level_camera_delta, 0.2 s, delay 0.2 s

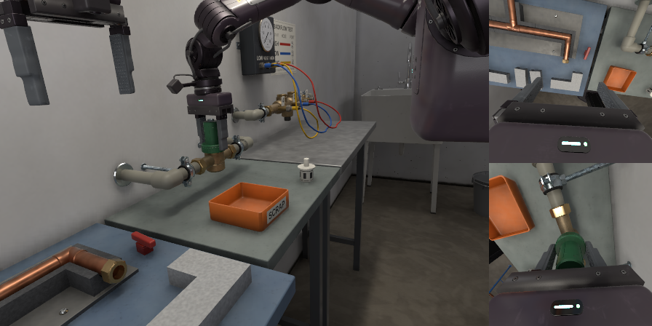R -87 166 741, 0 100 0, -75 0 66, 57. L -187 8 378, 0 100 0, 43 0 90, 110. Base. Camera 278, -2 28 96, 100 7 0

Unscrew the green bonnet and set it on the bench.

R501500500500402500486 L500500501 B500500500
